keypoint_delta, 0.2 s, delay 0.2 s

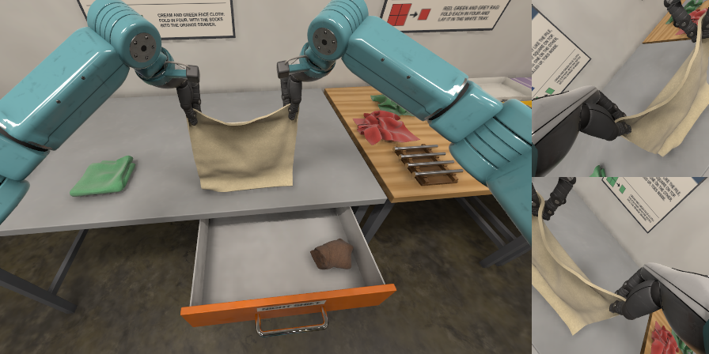R 59 281 491, 0 100 0, -31 -1 95, 0, tips 15 38 125, 22 49 125, 4 47 123. L -167 282 467, 1 100 1, -10 1 -99, 0, tips 17 -41 125, 22 -51 126, 4 -48 125. Base. Head -6 46. Camera 1348, 0 72 70, 100 0 0

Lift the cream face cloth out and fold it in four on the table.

R497525529502499493502501493t506540478i496473485m501491494 L499525529498499495498500495t505460477i495529483m502512493 B500500500 E500500
